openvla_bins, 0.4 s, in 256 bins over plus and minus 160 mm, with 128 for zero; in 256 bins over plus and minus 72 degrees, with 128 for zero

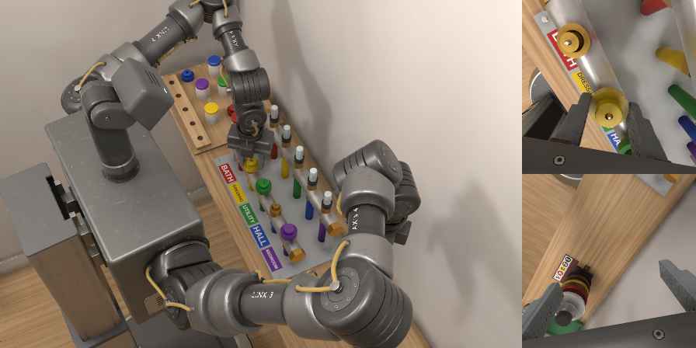R 217 148 1167, 1 59 81, 34 -76 55, 110. L -24 -30 1629, 1 59 81, 97 19 -15, 41. Base. Camera 1422, -1 -59 -81

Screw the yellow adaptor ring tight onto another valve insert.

128 128 128 128 128 128 255 128 128 128 129 178 198 70 128 128 128
